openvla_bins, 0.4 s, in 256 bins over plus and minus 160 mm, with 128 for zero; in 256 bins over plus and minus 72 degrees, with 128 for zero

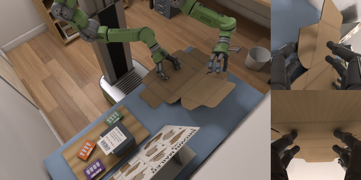R 203 -98 1107, 58 79 20, 73 -62 29, 76, tips 18 -46 147, 18 45 147, -18 46 146, -18 -46 147. L 423 -92 1025, -24 97 -4, -66 -19 -73, 44, tips 18 30 147, 18 -30 146, -18 -31 147, -18 30 147. Base. Camera 939, -9 -52 -85

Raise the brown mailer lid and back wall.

128 128 128 128 128 128 156 128 129 128 128 128 128 128 128 128 128 128 128 103 95 121 119 177 130 89 128 128 128 128 128 128 128 128 128 128 128 128 128 128 128
